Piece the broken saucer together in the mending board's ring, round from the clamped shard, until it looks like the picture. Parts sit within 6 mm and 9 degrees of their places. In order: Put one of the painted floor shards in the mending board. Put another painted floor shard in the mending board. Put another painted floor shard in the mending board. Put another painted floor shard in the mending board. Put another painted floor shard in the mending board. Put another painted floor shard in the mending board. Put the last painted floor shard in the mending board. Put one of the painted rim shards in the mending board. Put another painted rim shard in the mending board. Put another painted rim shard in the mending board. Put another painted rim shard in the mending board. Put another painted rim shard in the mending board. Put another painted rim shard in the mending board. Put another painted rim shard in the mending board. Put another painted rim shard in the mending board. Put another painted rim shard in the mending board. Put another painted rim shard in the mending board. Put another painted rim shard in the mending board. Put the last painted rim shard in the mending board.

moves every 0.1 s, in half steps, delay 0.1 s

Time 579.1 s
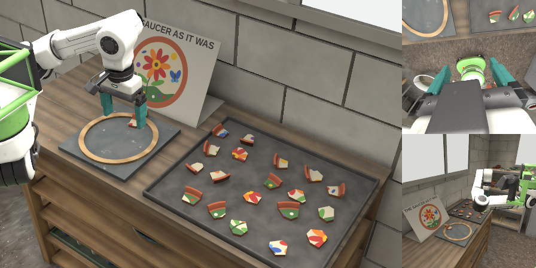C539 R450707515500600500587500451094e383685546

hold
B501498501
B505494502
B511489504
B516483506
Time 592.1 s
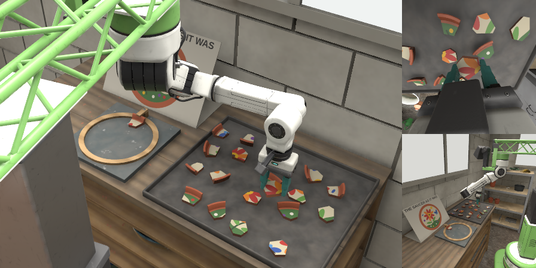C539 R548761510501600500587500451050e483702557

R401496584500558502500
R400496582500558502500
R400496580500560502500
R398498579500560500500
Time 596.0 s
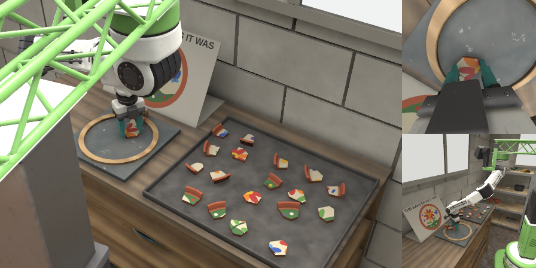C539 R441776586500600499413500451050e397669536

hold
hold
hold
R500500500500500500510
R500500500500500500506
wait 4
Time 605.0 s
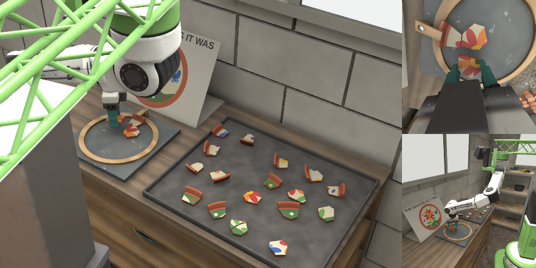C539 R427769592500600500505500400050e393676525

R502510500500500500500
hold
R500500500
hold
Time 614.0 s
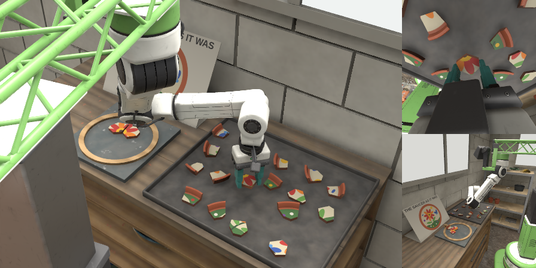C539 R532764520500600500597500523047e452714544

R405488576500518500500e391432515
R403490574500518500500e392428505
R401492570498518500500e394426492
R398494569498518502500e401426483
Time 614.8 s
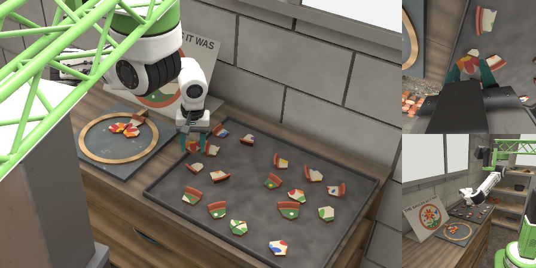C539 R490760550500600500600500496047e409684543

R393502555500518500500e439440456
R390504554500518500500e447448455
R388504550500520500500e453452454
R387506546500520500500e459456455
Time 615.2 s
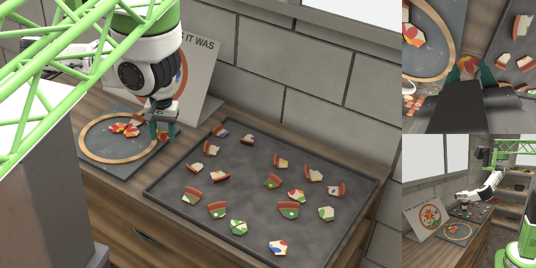C539 R467761563500600500598500482047e396671533

R387508544502518500500
R389510542502518502500
R400514534500516502500
R419520525500512500500
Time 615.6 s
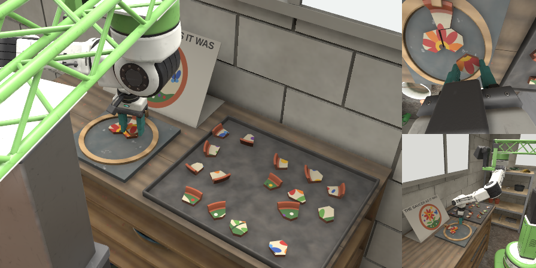C539 R445762571500600500596500471047e389664524

R450532515500508500500
R475540508e504518499
R492534503
R498520500
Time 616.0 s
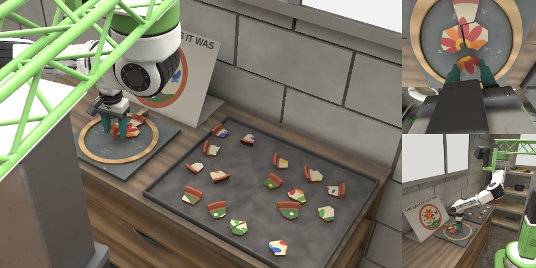C539 R430769576500600499593500463047e388666521

R500508498500502500500
R502502500
hold
hold
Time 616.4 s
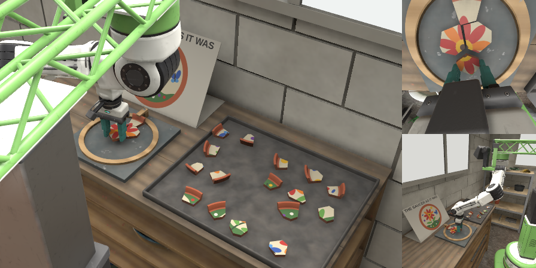C539 R430772576500600500592500462047e388668521

hold
R500504502
R501508504
R503510504
R503510504
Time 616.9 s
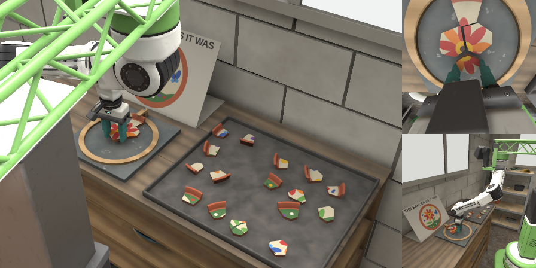C539 R430773577500600500593500462047e389669522

R503508504
R503508506
R501508504
R500506502
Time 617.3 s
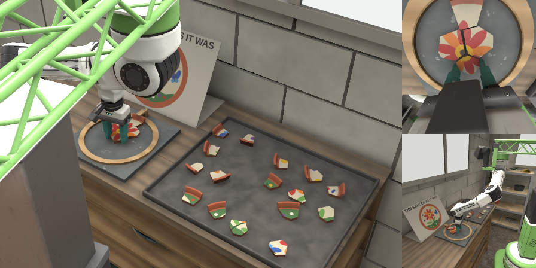C539 R431775578500600500593500462047e390670523

hold
hold
R500500500500500500510
R500500500500500500506
hold
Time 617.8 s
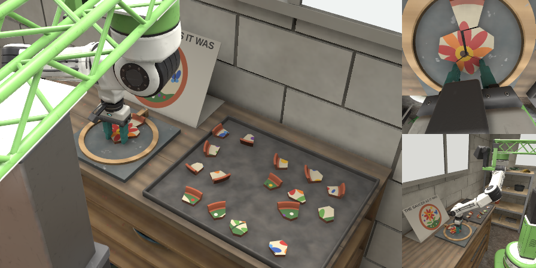C539 R430776578500600500593500462047e390671523

hold
hold
hold
hold
hold
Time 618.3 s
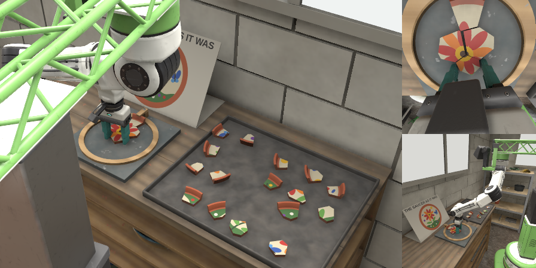C539 R430776578500600500593500462057e390671523

hold
hold
R500490500
R502476498500500500504
R507454495
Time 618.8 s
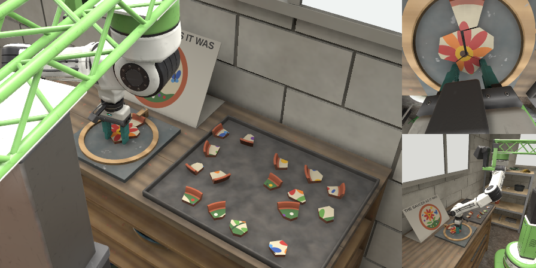C539 R430775578500600500592500462053e390671523

R521438491500498500500e488456500
R548442479500494500500e495464509
R576458467500492500500e504482518
R599476456500492500500e514500528
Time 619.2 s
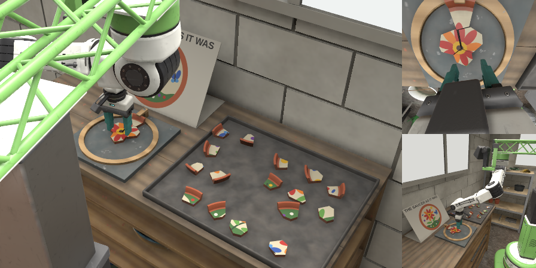C539 R436764576500600500593500464057e388663523

R612486452500490500500e524516539
R618492449500488500500e533530546
R618494449498488500500e541540551
R618496449498488500500e550548554
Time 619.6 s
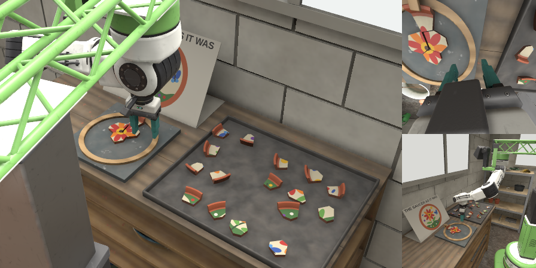C539 R459761566500600500596500471057e393666530

R618496449500490500500e560554556
R616498448500490500500e570558555
R616498448500488500500e580560556
R618500449500488500500e592564552
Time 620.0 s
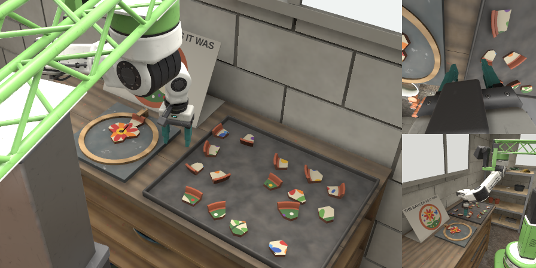C539 R484760555500600500598500479057e406678542

R618502449500488500500e601566547
R618502449500488498500e610566537
R616502448500490500500e617564530
R616504448500490500500e622560521
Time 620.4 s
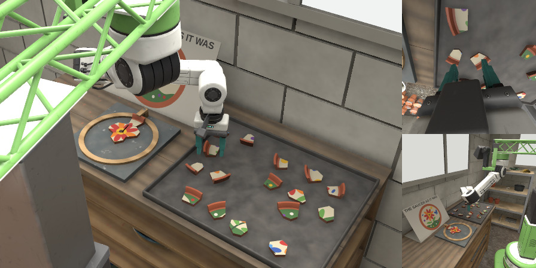C539 R510760544500600500599500488057e428692553

R616506450500488500500e625554511
R616506450500488498500e627548499
R618508449502490498500e626540493
R616510448502490500500e627532486
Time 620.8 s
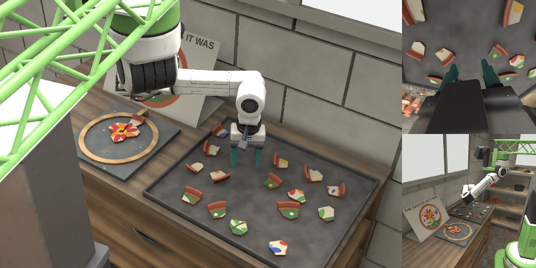C539 R535761533500600499600500497057e455703555

R614510450500490500500e624526479
R609510455500490498500e612518474
R595516461502490498500e595510475
R567528471
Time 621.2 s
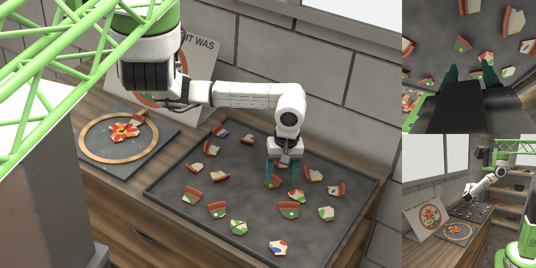C539 R559764522499600500600501504057e482709551

R538536485500496498500
R518532498
R506522501
hold
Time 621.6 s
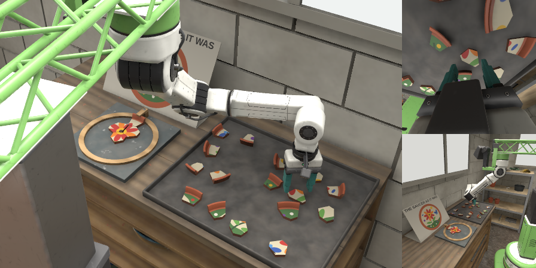C539 R569770517499600500600501508057e492711547

hold
hold
R500500500
R500502498
R501510492
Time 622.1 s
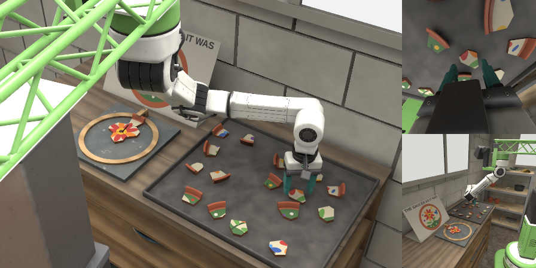C539 R569772517500600500600500508057e491712546

R502518486
R502522488
R499522494
R500518498
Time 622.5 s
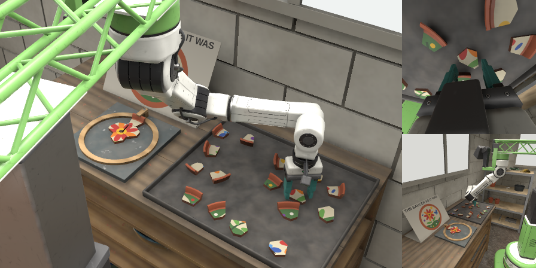C539 R570775515500600500600500508057e492713544

R500514500
R500512500
R500508500
R500504500
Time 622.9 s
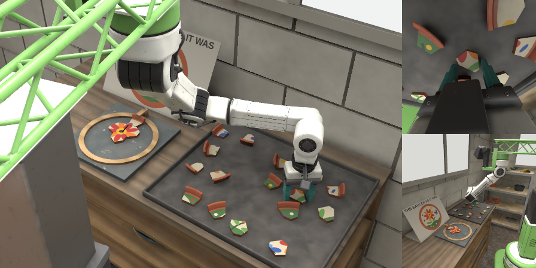C539 R569779515500600500600500508057e491714543

hold
hold
R500500500500500500460
R500500500500500500460
R500498500500500500460
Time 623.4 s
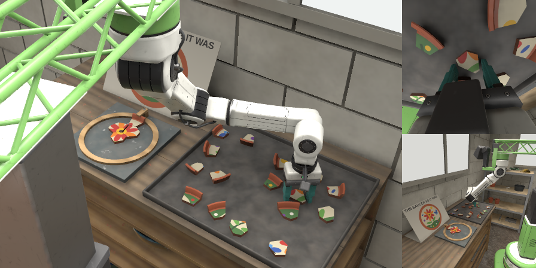C539 R569779515500600500600500508057e491715543

R500498500500500500460
R500498500500500500460e501496506
R500500500500500500490e501496506
R500500500500500500490
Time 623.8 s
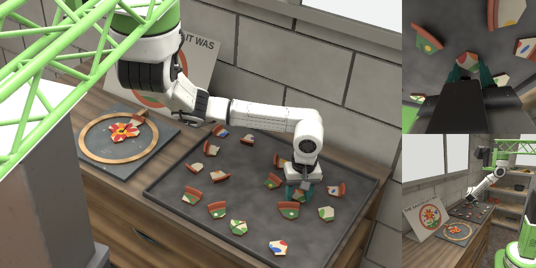C539 R569779515500600500600500508043e492714543

R500500498500500500490
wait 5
R500490500
R498478500
R496456503502502500500
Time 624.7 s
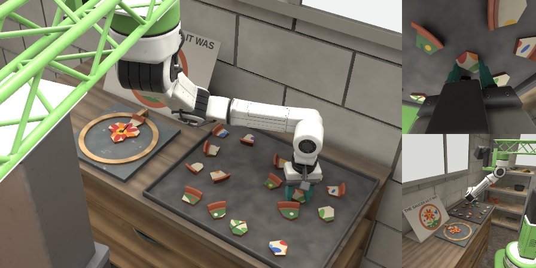C539 R569779515500600500600500508043e492714544

R489438506502504500500
R466436515500510500500e472478530
R439446527498516500500e445476538
R412466538500522500500e414478538
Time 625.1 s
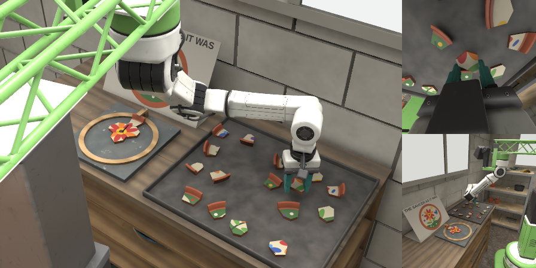C539 R566767517500600500600500504043e489711548

R395482545500526502500e394476535
R386490548498530502500e383468530
R384494550498530502500e379458527
R384494550500530502500e375450519
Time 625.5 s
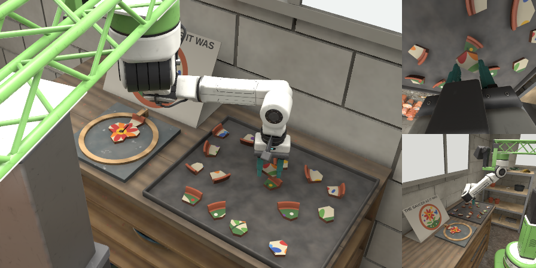C539 R545762526501600500599499485043e467705556

R384494550500532502500e376442511
R384496548500532502500e378434505
R384496548500530500500e380428494
R384496548498530500500
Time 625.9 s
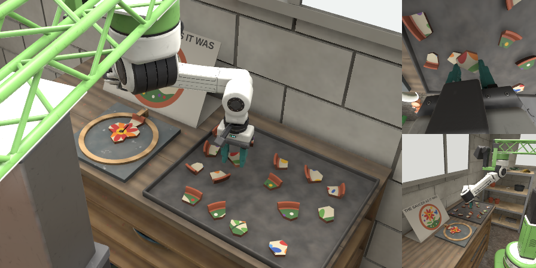C539 R520761537500600501593500463043e440693558

R386498550498530502500
R386500550500530502500
R386500550500530500500e406420461
R386500548500530500500e418418459
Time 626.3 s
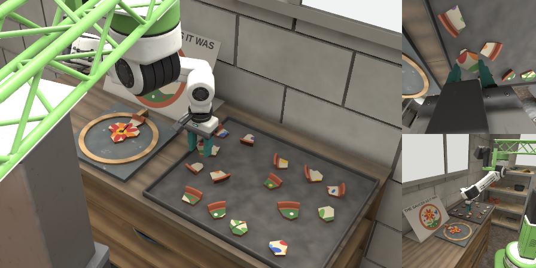C539 R495760547500600500582500443043e416677553

R386500550500530500500
R386500550500530500500e428452435
R386502550500530500500e430486415
R386504548500530500500e442496417
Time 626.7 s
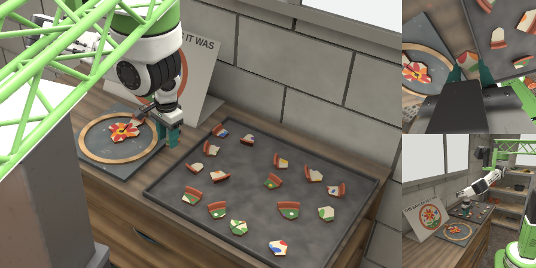C539 R471761558500600500567500426043e400662542

R386506548500530502500e457486435
R386506550502530502500e465494440
R386506550502532500500e473496447
R388506548500532500500
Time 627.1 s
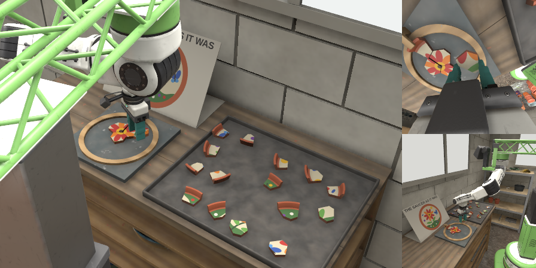C539 R449762567500600499552500414043e389661526

R389508548500530500500
R403512542502526500500
R420518533502522502500
R450530521500514502500
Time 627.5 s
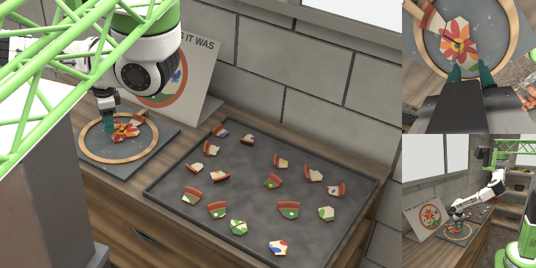C539 R422764579501600500530499405043e386660520

R475540511500506500500e507522505
R493534505
R498522500
hold
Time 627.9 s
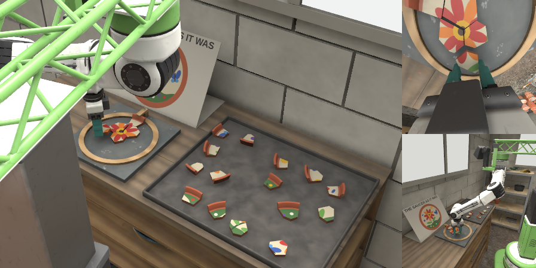C539 R415771582500600500523500403043e387665520

R500502500
hold
R500498500500502500500
hold
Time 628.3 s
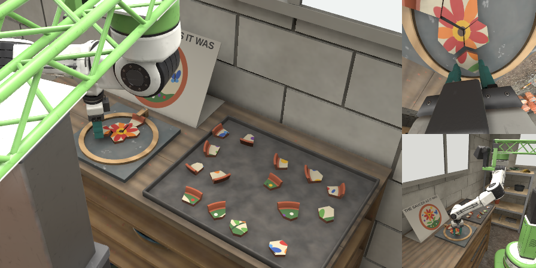C539 R415772582500600500523500403043e388666520

hold
R500500500
R502504502
R502508502
R502510502
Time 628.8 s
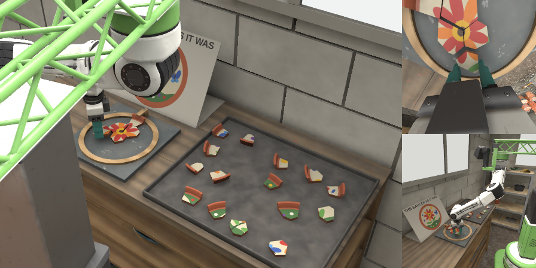C539 R415772582500600500523500403043e388666521

R502510502
R504510501
R506510501
R504508501
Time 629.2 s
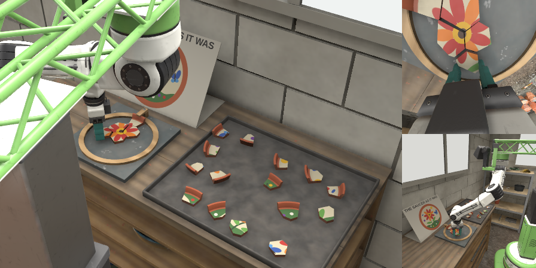C539 R416775583500600500522500403043e388668521

R502504500
R500502500
hold
hold
R500500500
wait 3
R500500500500500500510
R500500500500500500506
hold
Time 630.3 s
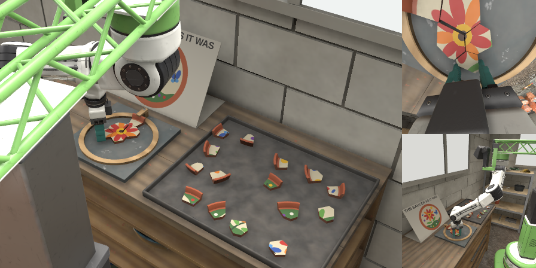C539 R416776583500600500523500403043e389669522

hold
hold
hold
hold
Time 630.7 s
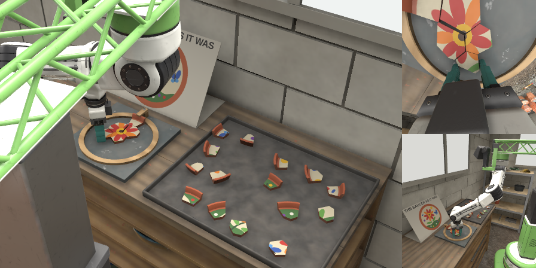C539 R416776583500600500523500403049e389669522

hold
R500490500
R502478498500500500509
R510454497
R527438494
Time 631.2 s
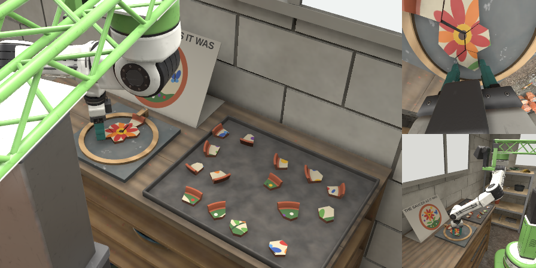C539 R417773583500600500522500403049e388668521

R559442488500502500500e495456511
R592458479e506468525
R615476472500504500500e518488540
R626488464e525502547
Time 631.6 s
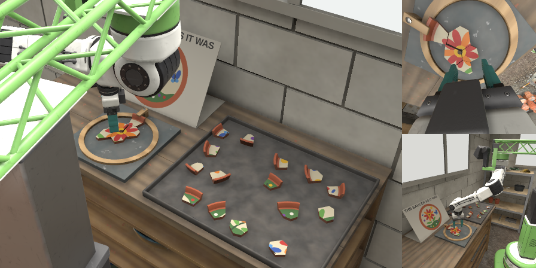C539 R429763580500600500522500402058e388660523

R627494458498504500500e529508552
R625494456498504500500
R620494451500504500500
R616496448500504500500
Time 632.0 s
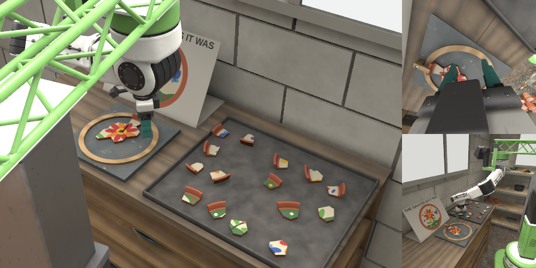C539 R459761571500600500518500402058e394661534

R613496442500504500500
R611498438500504500500e560538556
R606498435498504498500e566540553
R604498431498504498500
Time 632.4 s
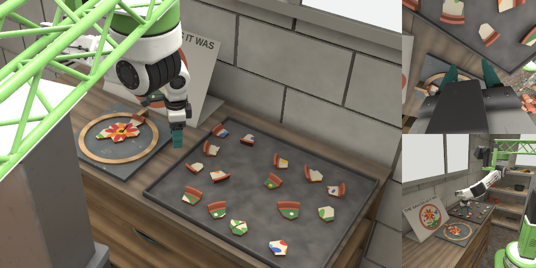C539 R483760558500600500515500401058e405669546

R601500425500504500500
R596500422500504500500
R591502417500504500500
R589502413500504500500
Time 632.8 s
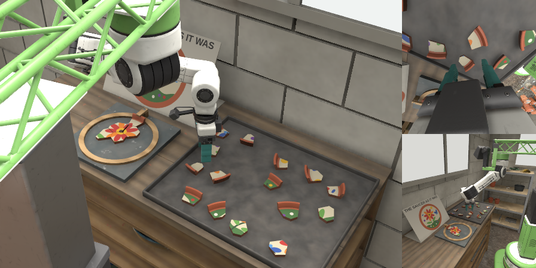C539 R504760542500600500513500401058e423680556

R586502409500504500500
R582504406500504500500
R577504400500504500500
R575506397500504500500
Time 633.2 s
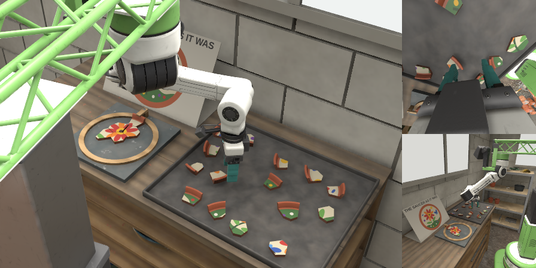C539 R523761522500600500510500400058e446695559

R572506393500504500500
R569508389500504498500
R565508384500504498500
R560508381500504500500e610550436
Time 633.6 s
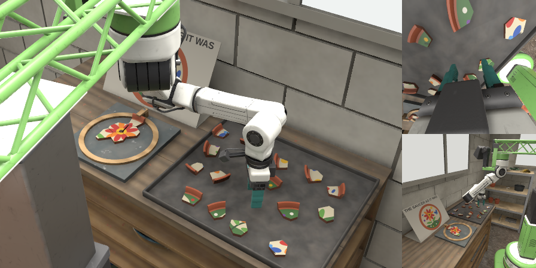C539 R538762498500600500507500400058e471709553

R553510386500504500500e616526446
R544514397e602512452
R532526425500502498500
R518536455
